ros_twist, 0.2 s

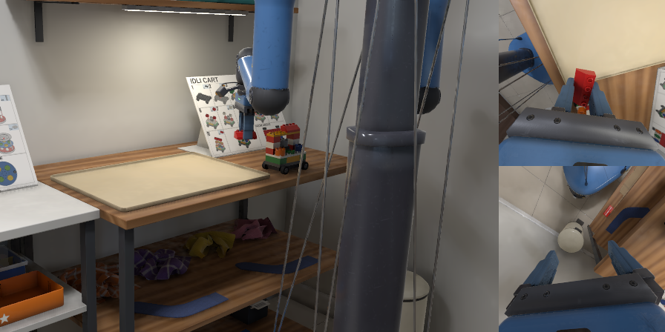R 326 -303 135, 0 0 -100, 34 94 0, 94. L 386 158 134, 0 0 -100, 100 -4 0, 31. Base. Camera -1282 786 487, 90 -35 -25, -35 -94 4

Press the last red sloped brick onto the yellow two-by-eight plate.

right_twist: {linear: {x: 0.000, y: 0.000, z: 0.000}, angular: {x: 0.00, y: 0.00, z: 0.00}}
right_gripper: {position: 0.094}
left_twist: {linear: {x: 0.108, y: -0.254, z: 0.088}, angular: {x: 0.01, y: 0.01, z: 0.98}}
left_gripper: {position: 0.000}
cmd_vel: {linear: {x: 0.000, y: 0.000}, angular: {z: 0.00}}
